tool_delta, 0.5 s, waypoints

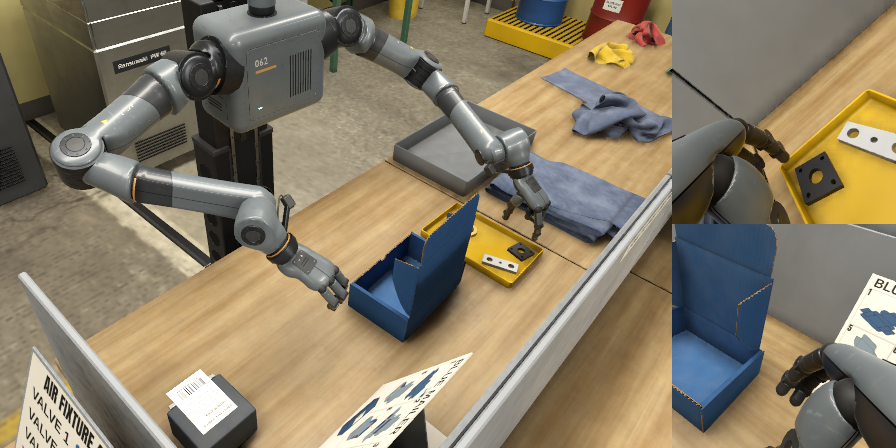R 21 825 765, 18 94 30, 86 1 -51, 53, tips 17 12 123, 27 81 125, 6 81 125, -16 81 121. L 549 916 1094, 0 100 -1, -66 1 75, 56, tips 17 4 124, 28 -94 125, 6 -44 75, -13 -40 67. Base. Camera 1804, 4 65 76, 100 -5 0

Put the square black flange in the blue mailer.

R500500500500500500499t500500500i500500500m500500500r500501500 L515488518486498503496t500497499i500500500m500500500r500500500
